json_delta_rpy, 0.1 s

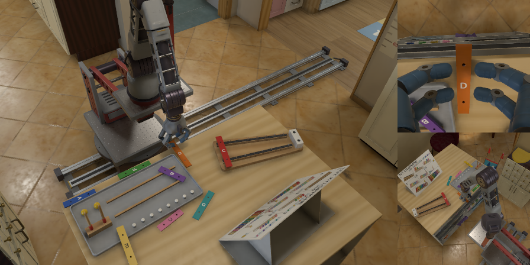R 661 -49 43, 1 0 -100, 2 100 0, 26, tips 18 -21 131, 18 21 131, -18 21 131, -18 -21 131. Base. Camera 1509 -539 1204, -54 39 -75, 56 83 2

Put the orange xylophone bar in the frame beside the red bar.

{"arm": {"position": {"x": -0.7, "y": -1.1, "z": -1.2}}}
